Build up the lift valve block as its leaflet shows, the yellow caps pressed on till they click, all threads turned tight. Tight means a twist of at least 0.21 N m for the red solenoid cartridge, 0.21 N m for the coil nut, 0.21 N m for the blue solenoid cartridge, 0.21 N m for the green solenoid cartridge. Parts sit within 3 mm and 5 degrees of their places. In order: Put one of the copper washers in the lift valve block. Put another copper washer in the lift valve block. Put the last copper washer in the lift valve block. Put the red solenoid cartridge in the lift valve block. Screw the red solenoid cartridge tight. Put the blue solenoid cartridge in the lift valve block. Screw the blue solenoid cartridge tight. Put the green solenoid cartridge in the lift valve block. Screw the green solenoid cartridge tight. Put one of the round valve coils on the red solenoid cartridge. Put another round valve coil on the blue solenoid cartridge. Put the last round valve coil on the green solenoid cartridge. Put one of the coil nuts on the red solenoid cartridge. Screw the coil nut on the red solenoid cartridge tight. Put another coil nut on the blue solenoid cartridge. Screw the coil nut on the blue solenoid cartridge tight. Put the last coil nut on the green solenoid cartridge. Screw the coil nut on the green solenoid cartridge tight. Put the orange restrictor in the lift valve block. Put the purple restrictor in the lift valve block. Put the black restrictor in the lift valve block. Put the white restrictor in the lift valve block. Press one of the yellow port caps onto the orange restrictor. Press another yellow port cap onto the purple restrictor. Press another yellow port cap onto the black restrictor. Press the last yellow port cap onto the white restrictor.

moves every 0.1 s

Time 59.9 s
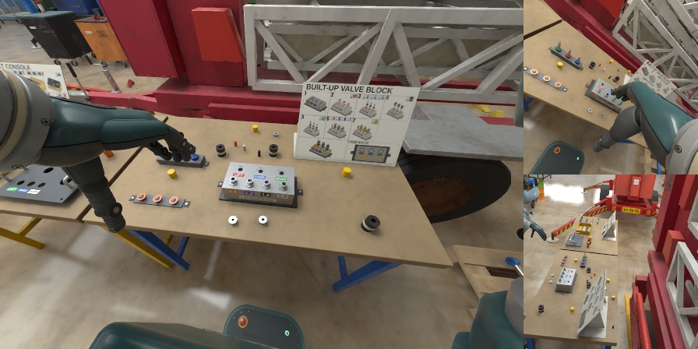C549 R463544286500600499519501598096t515488623i521606624m504606625r487607622l472604602e539485277

R500500499
R500498499
R499493499e500494500
R499487499e500486500
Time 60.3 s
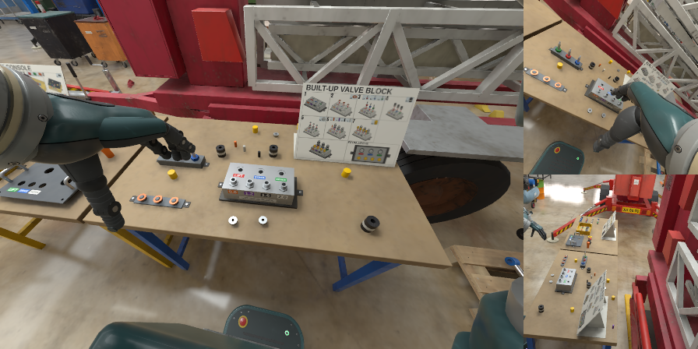C549 R462543286500600499519501598096t515488623i521606624m504606625r487607622l472604602e539486277

R499481498e500480500
R500477499e501479500
R500473499e501479499
R500476499e501479499
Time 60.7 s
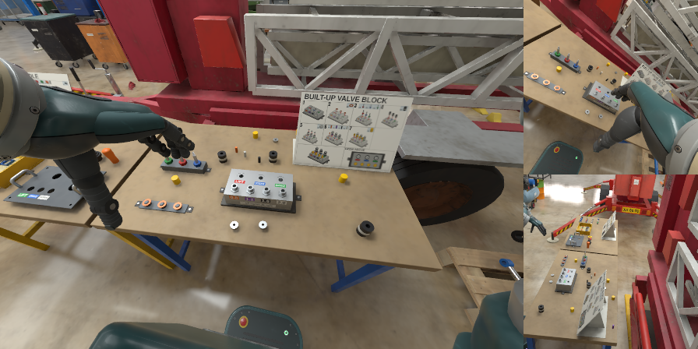C549 R463542286500600499519501598096t515488623i521606624m504606625r487607622l472604602e539486277

R499479499e500479500
R499480499e500479501
R499480499e500479501
R500479498e500479501
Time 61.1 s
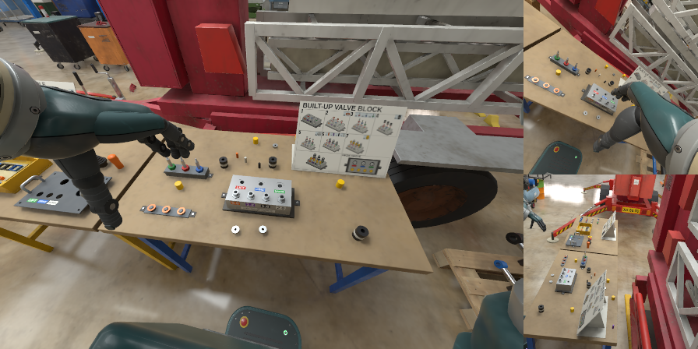C549 R463542286500600499519501598096t515488623i521606624m504606625r487607622l472604602e539486277

R500479498e500479500
R499480499e500479500
R499479499e500479500
R499479499e500479501
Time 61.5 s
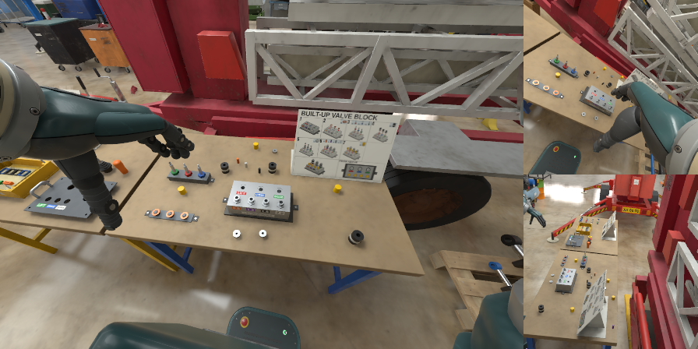C549 R463542286500600499519501598096t515488623i521606624m504606625r487607622l472604602e539486277

R500478499e500479500
R500479499e500479500
R500481498e500480501
R499487498e499482502
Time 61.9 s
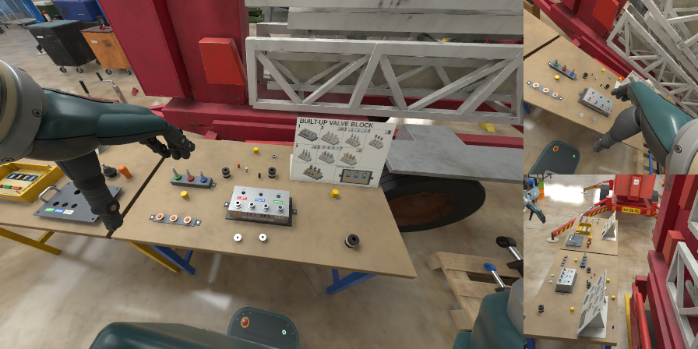C549 R463543286500600499519501598096t515488623i521606624m504606625r487607622l472604602e539486277

R499493499e499489501
hold
hold
hold
hold
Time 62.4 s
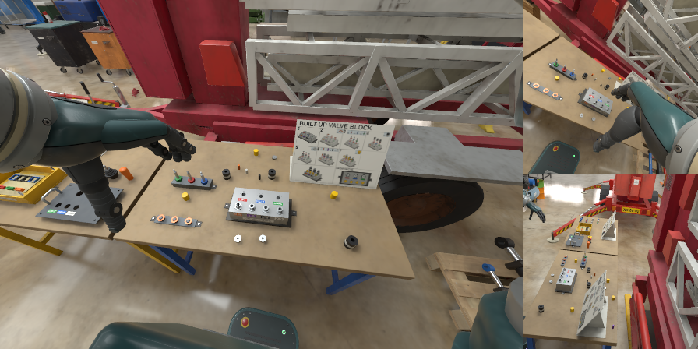C549 R463544286500600499519501598096t515488623i521606624m504606625r487607622l472604602e539485277

hold
B501503500
B505509500
B510519500
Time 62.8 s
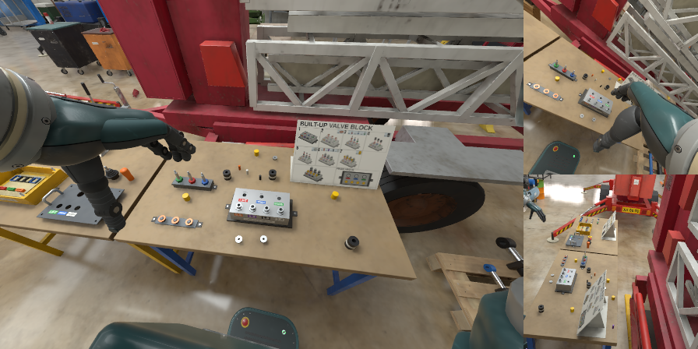C548 R462543286499600500519501598096t515488623i521606624m504606625r487607622l472604602e538485277

R496501501 B515529500
B519537500
B522544500
B525550500
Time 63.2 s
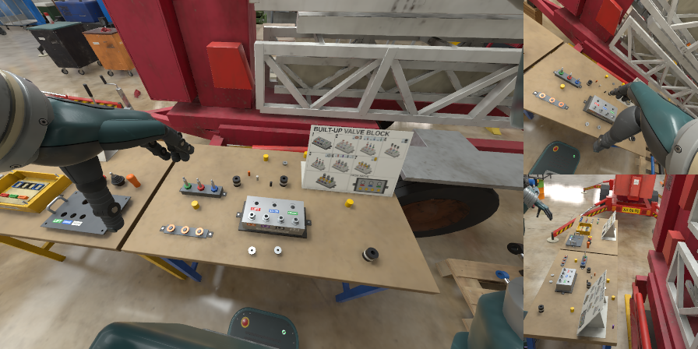C548 R462544286500600499519501598096t515488623i521606624m504606625r487607622l472604602e540485275

B527554500
B529556500
B529557500
B529556500
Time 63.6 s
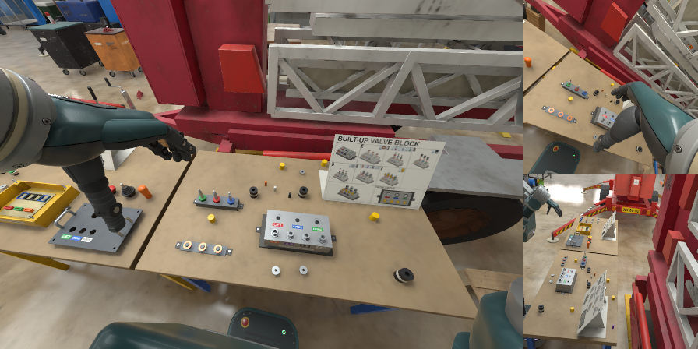C549 R463544286500600499519501598096t515488623i521606624m504606625r487607622l472604602e541485275

B528554500
B526550500
B523545500
B519539500
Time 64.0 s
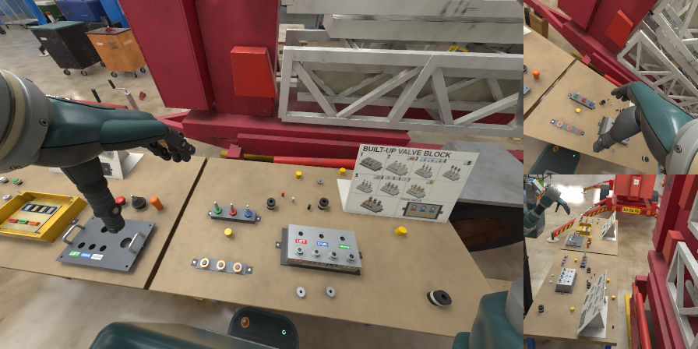C549 R463544286500600499519501598096t515488623i521606624m504606625r487607622l472604602e541485275

B515531500
B511522500
B506512500
hold
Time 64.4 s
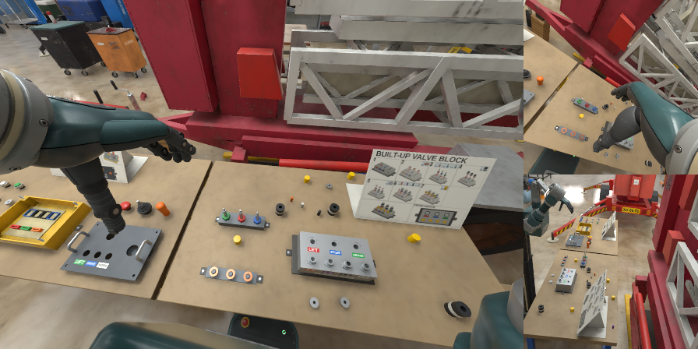C549 R463544286500600499519501598096t515488623i521606624m504606625r487607622l472604602e540485276

hold
hold
hold
hold
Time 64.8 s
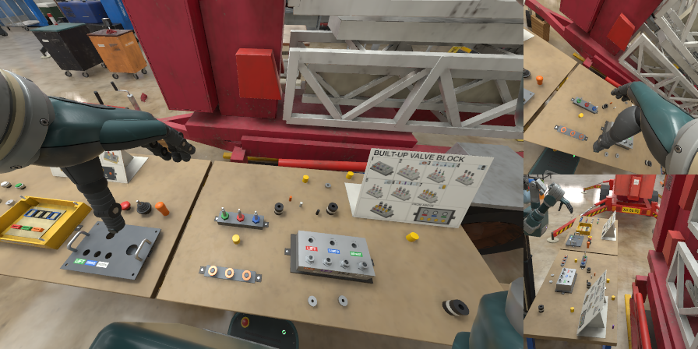C548 R462544286500600499519501598096t515488623i521606624m504606625r487607622l472604602e538485277

hold
hold
hold
hold
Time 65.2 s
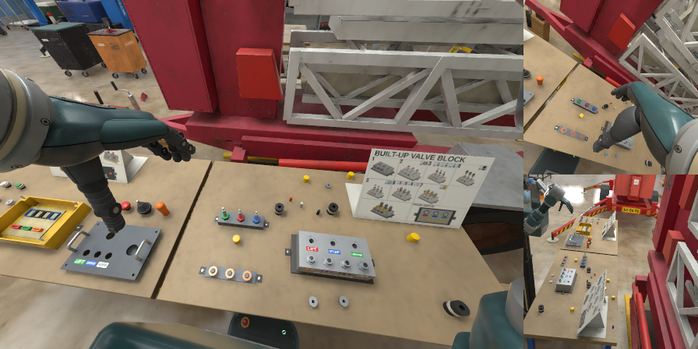C549 R462544286500600499519501598096t515488623i521606624m504606625r487607622l472604602e538485277

Ri499500500m500496500
Ri497500500m500476497r500484501l500495502
Ri496500500m501450480r500456492l502471507
Ri495500500m502446456r502439465l506443491
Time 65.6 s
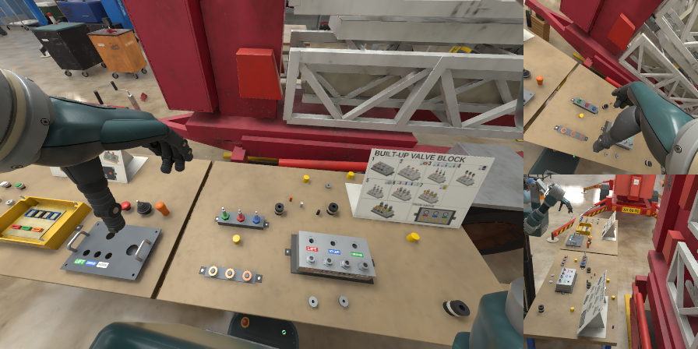C549 R462544286500600499519501598082t515488623i518605624m505565613r487572618l473584609e538485277

Rm502468457r503454448l507443463
Rm501489475l504469455
Rr501497482l500493469
Rm500499495l500500490
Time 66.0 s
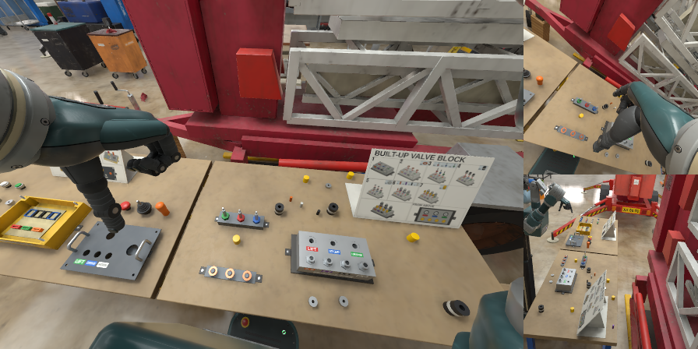C549 R463544286500600499519501598072t515488623i515605624m506544578r490539570l478538563e538485277

Rr500501496l501501495
Rr500501496
Rr500500498l500500499
Rr500500499l500500499
Rl501500500
Rl501500500
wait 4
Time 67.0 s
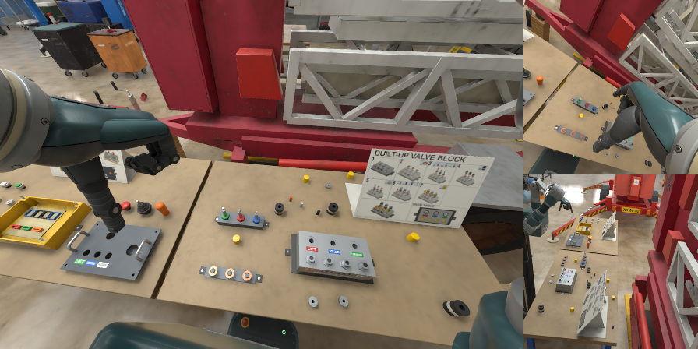C549 R463544286500600499519501598072t515488623i515605624m506544574r490540566l479539560e538485277

hold
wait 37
R503509498500498500500t500502501i500494502e504497497
R507520498500496500500t500507502i500487502e508494492
R511535497500493500500t500512501i500484498e510490487
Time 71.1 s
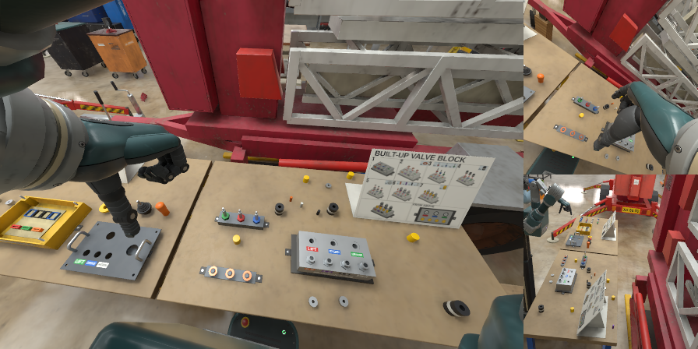C549 R464550286500600499515501599063t515492624i515595626m506544574r490540566l479539560e540483275

R513548497500490500500t500513500i500489495e508490486
R514555497500486500500t500509500i500491488e506498498
R514557497500484500500i501489485e505514519
R514558498500483500500t500502496i501489488e505527534
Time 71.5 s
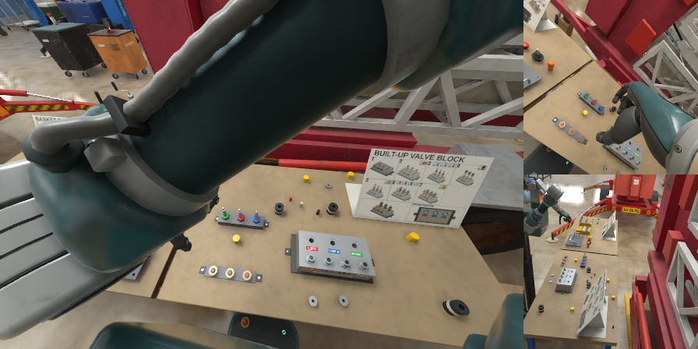C548 R471574285500600499494501600043t515503625i516578611m506544574r490540566l479539560e543484276

R514558498500482500500t500506491i500497494e508545548
R513558498500481500500t501512483i501498499e513565558
R513558497500480500500t501511485i500499500e518579556
R513558496501480501500t500507495i500497499e519573541
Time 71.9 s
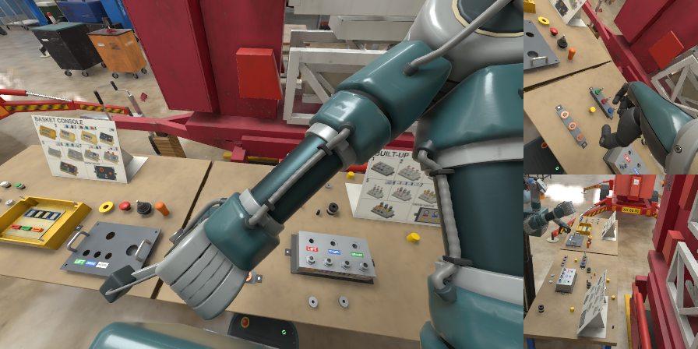C549 R477599284501600499465501594028t516516608i516575608m506544574r490540566l479539560e547509297

R512558496501480501500t499507503i501490497m500500498r500500498l500500498
R512557496501480500500t500502498i500500501m500500501r499500500l499500500e519550516
R512557497501480500500t500503497i500497500m500499500r500500499l500500499e532566512
R512558498501482501500t501510493i501492497m500500497r500501498l500501498e546583505
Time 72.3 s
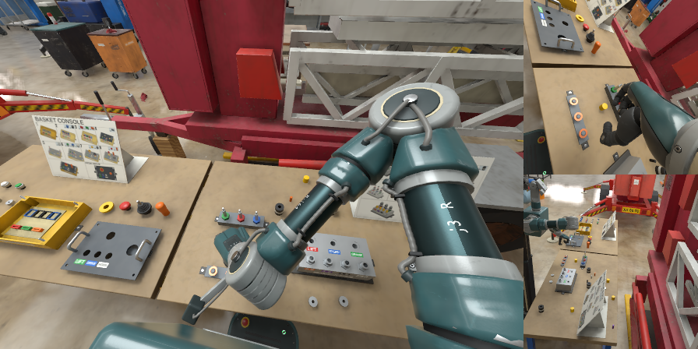C549 R482625283500600499439501579021t516521607i517570607m506543574r490540565l479539559e557536306

R513558499500484501500t500497498i499503500m500500501r500500501l500500501
R512557499501485500500t500496500i499506502m500500502r500500501e548574483
R510554499501487500500t500494501i499508502m500500502e541562480
R509547499501491500500
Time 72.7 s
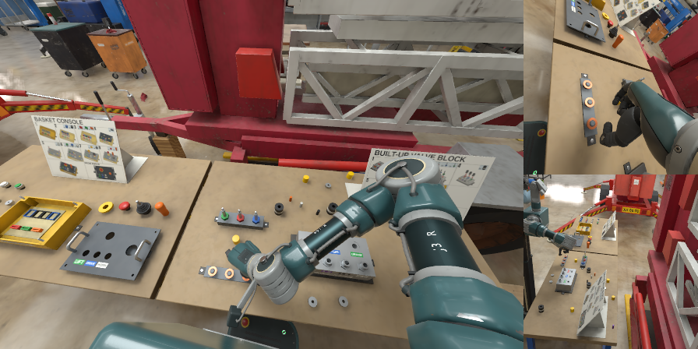C549 R487648282500600500424500565024t516520606i517574608m506543574r490540566l478539560e574566302

R505537500501493500500e514526487
R501528500500496500500e514526486
R500519501
R500510501
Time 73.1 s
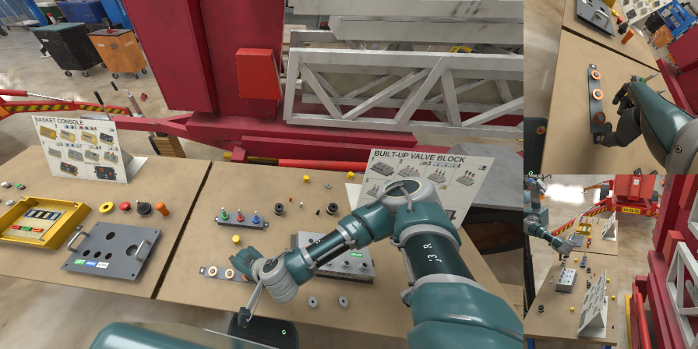C549 R489660282500600500421500561025t516519606i517574607m506543574r490540566l478539560e578577297

hold
hold
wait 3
R498499498
hold
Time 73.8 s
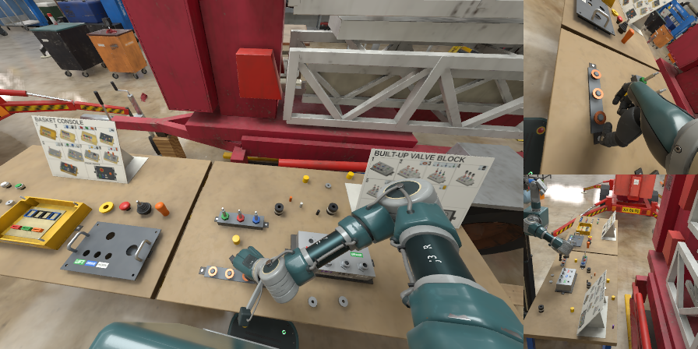C549 R489660282500600500421500561025t516519606i517574607m506543574r490540566l478539560e579577296

hold
R498500500
hold
R499501499
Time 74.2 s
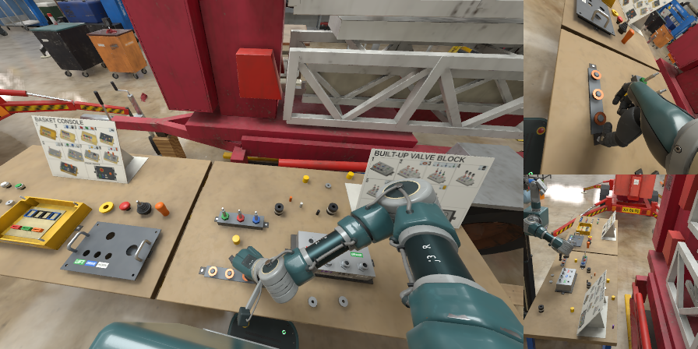C549 R488660282500600500421500561025t516519606i517574607m506543574r490540566l478539560e578577297

R499506497e506511493
R499512496e509520488
R500515497
R500516499
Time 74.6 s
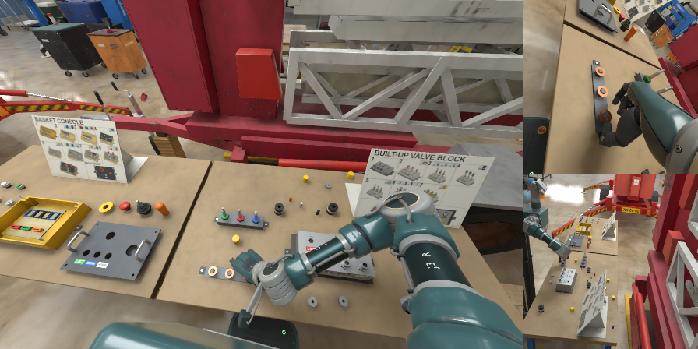C549 R489665281500600500421500561025t516519606i517574607m506543574r490540566l478539560e580583293

R499514500
R498510499t500502500i500497500
R499505499t500504500i500495500
R499503499
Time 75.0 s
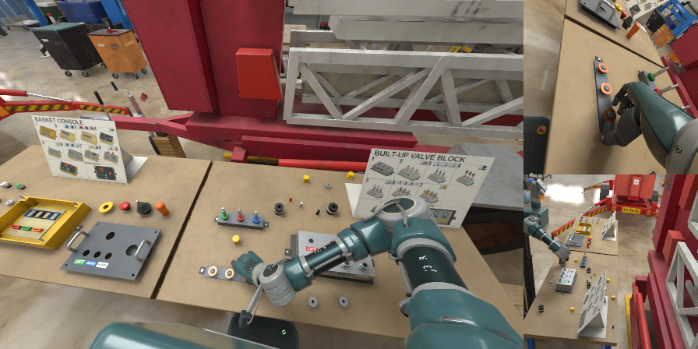C549 R489668281500600500421500561020t516522606i517571607m506543574r490540566l478539560e580586292

Ri501495500
Rt501503500i501495500
Ri501495500
Rt500503500i500495500
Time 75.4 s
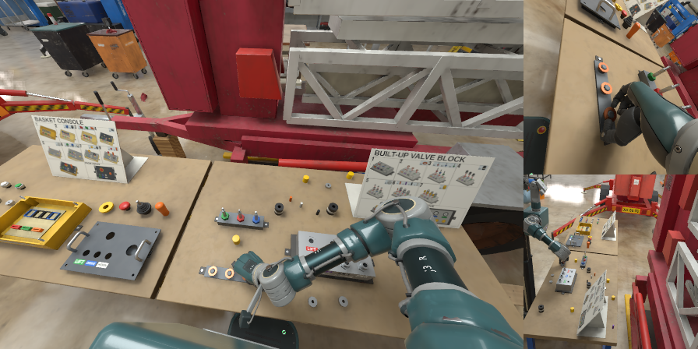C549 R489669281500600500421500561014t517525606i518565608m506543574r490540566l478539560e580587292

Rt500503500i500495500
Rt500499500i500499500
Rt500502499i500497498m500500498r500500498l501500498
Rt500503499i501497498m500500497r500500497
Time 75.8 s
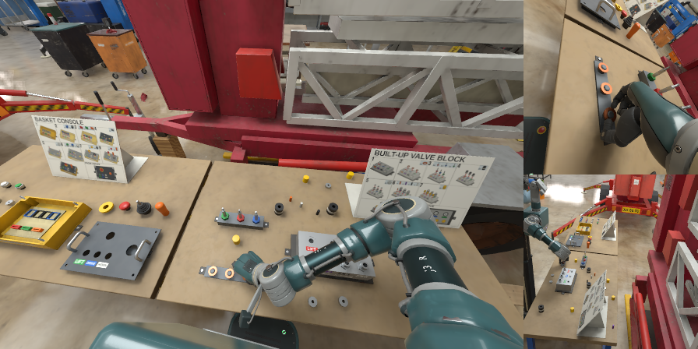C549 R489669281500600500421500561014t517526606i517564608m506543573r490540565l479539559e580587292

Rt500505499i501495498m500500497r500500497l501501497
Rt500504499m500500497r500500497
R499496499m500500497r500500497l500500498
R499489499m500500497r500500497l500500498
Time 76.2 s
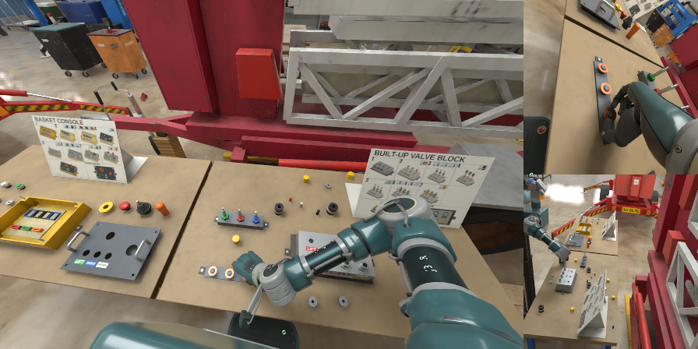C549 R489667281500600500421500561013t518526607i518565608m506543569r490540561l479540556e580586292

R507480503e509482503
R522473510500499500500m500500497r500501498l500501498e526468498
R536473516e544466484
R544476518500498500500e550463475
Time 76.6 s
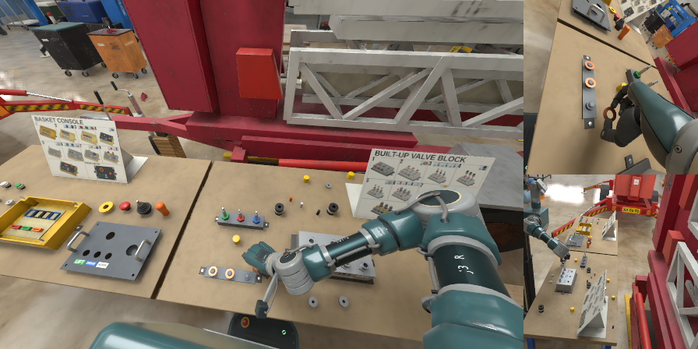C549 R500657286500600500420500560013t518527607i518565608m506543566r490541559l478540554e591576289

R547479520500497500500m500501499r500501499l500501498e549463468
R548481521500497500500e544464463
R548483522500498500500e539467460
R549485522500498500500r499501499e532469460
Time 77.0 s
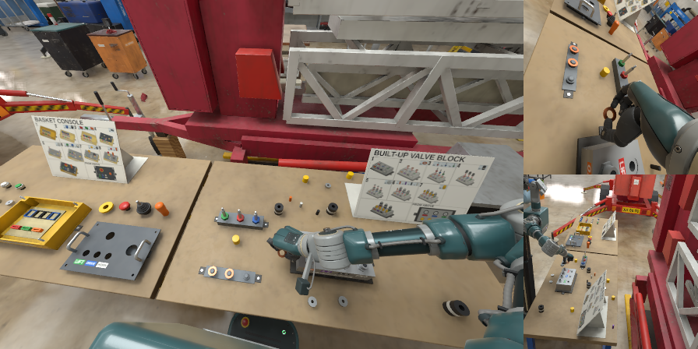C549 R521649296500600500418500557013t518527607i518565608m506544565r490542558l478541552e610561274

R549487522500497500500e525469464
R549490522
R543497520500498499500e508473484
R534507517e504485492
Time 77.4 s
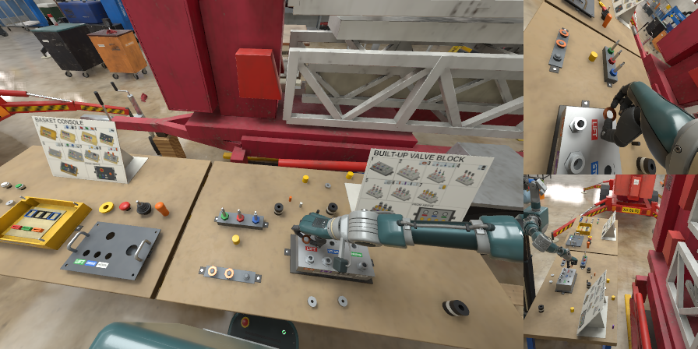C549 R541647305499600500416499555013t518527607i518565608m506544565r490542557l478541552e618548263

R522515510e500497500
R510517504e501510499
R501513500e502513498
R499506498e501508498
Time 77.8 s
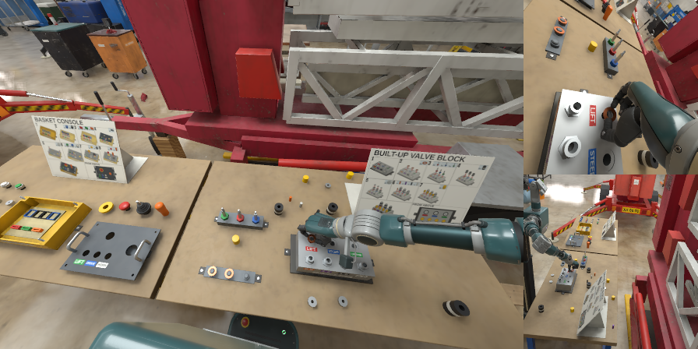C549 R545653307500600500416500554013t518527607i518565608m506544565r490542557l478541552e618550262

hold
R498500499
hold
R498500499498500500500
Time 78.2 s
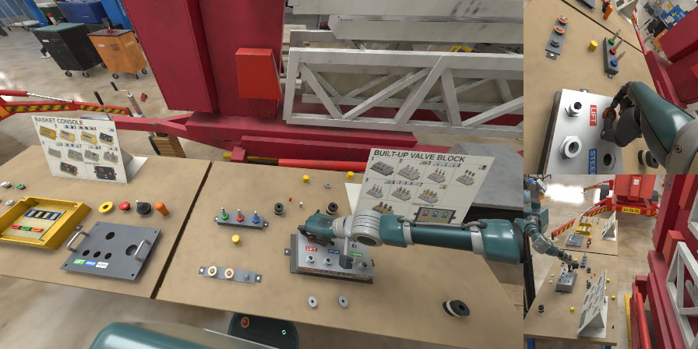C549 R545653307500600500416500554013t518527607i518565608m506544565r490542557l478541552e618551262

R498501498495500499500e492490514
R498503498495500498500
R498504498497500499500
R498505498
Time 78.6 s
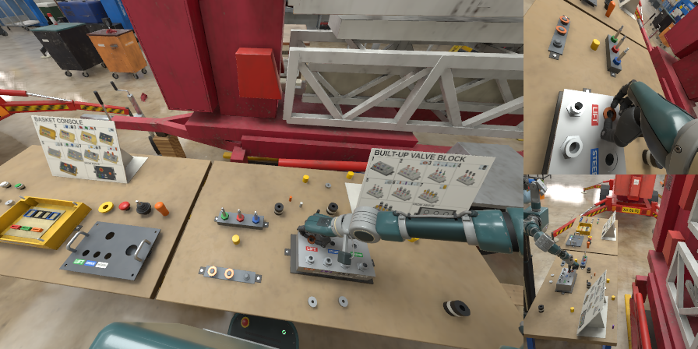C549 R545654307501600494416504554013t518527607i518565608m506544565r490542557l478541552e616548266

R498506498e500505501
R498505498e500506500
Re500502500
R498500499
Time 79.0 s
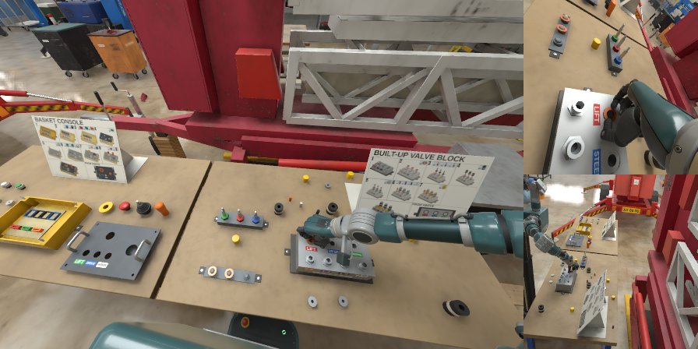C549 R545655307501600494416504554013t518526608i518565608m506544565r490542557l478541552e616550266

hold
R499500499
hold
Rt499503497
hold
Rt499503498i501495498
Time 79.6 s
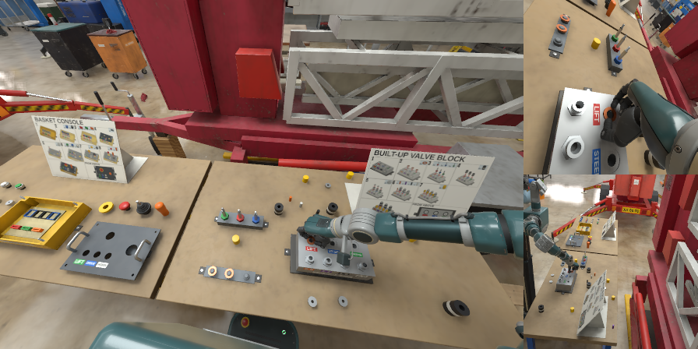C549 R545655307501600494416504554013t518526607i518565608m506544565r490542557l478541552e616550266

Rt499501499i500498499
R498499499t500500501i500500499e501499499
R498498499t500499500i500501500e502501497
R498498499t500498500i500502500e503504496
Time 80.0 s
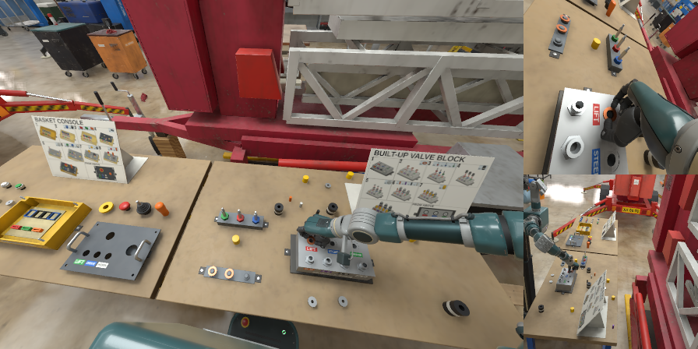C549 R545655307501600494416504554014t517526608i518565608m506544565r490542557l478541552e616551265

R498496499t500496499i500504500m500500501r500500501l500500501e503502495
R498495498t500496500m500499505r500498503l500500503e503501495
R489489495t499495500i499506500m500500506r501497504l501498505
R477483491500502500500i499506500m500500506r501497504
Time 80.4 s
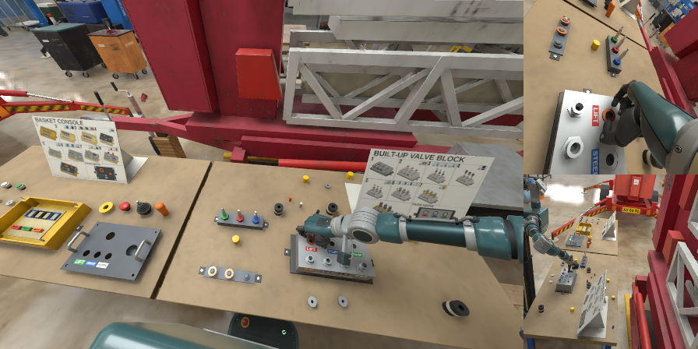C549 R544653306501600494416504554021t517521607i517570608m506544569r490540560l478541555e617552263

R462485487501504500500t499498499m500500504r500499503l500499502e502526493
R450492483501505500500m500500503r500500502l500500502
R444499481501507500500m500500502r500500502
R442503482502508500500r500500502l500500502
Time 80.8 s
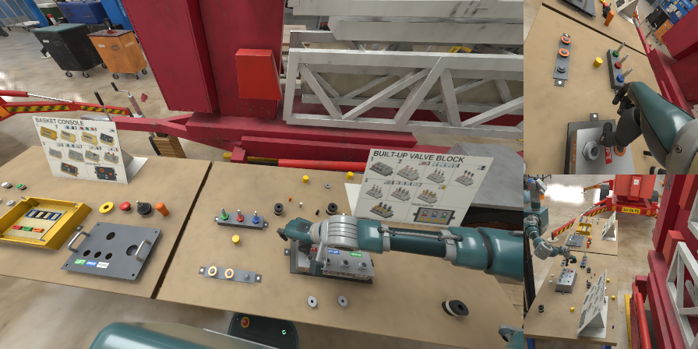C549 R525649300501600494420504560025t516519606i517574608m506544574r490539564l478540558e615566265

R442505482503508500500
R443507481502508501500r500501501e464548524
R443509480502508501500r500501501e458547524
R443510480502508500500l501499501e451548521
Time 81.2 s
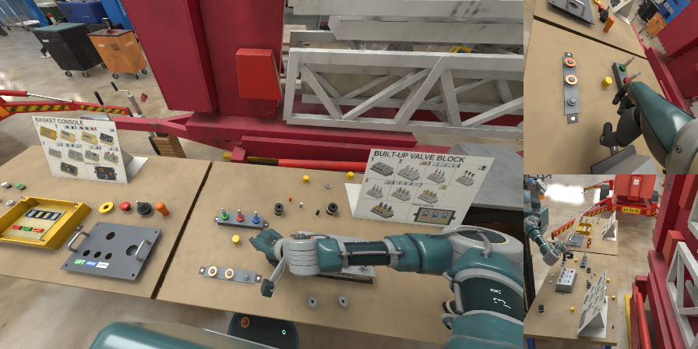C549 R501652292500600497428502569025t516519606i517574608m506544574r490540565l478540559e600587275

R445510482502507500500e447545516
R448512483502506500500e447540511
R456515485502505500500e453533505
R465516487501504500500
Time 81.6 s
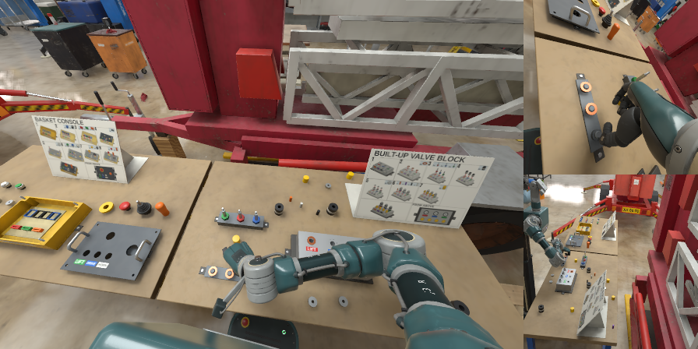C549 R479657285500600500435500576025t516519606i517574608m506544574r490540566l479539560e578605280

R478517492
R491516496
R498511499
R500505499
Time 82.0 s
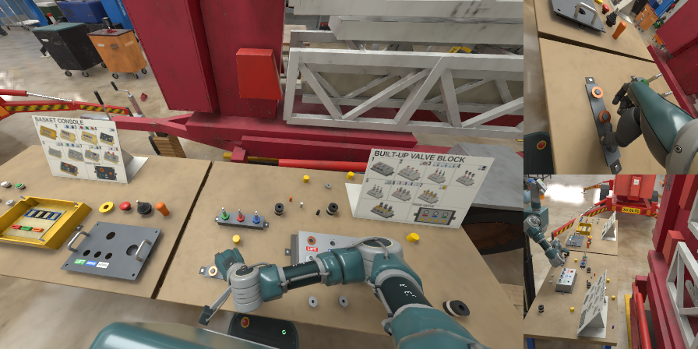C549 R474663283500600500436500577025t516519606i517574608m506544574r490540566l479539560e572610278

hold
hold
R498503500
R498507500
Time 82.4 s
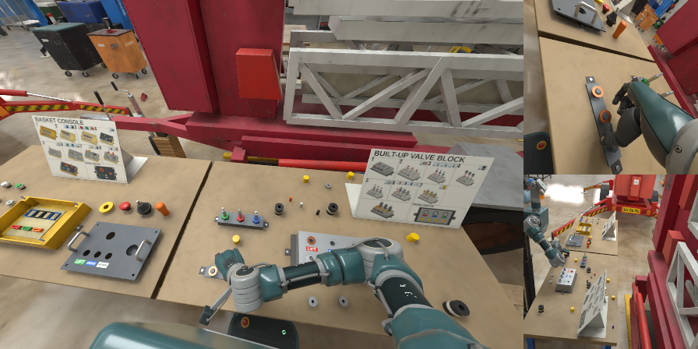C549 R474664283500600500436500577025t516519606i517574608m506544574r490540566l479539560e572610278

R499509499
R499509499
R499508499
R499505499t500502500i500497500
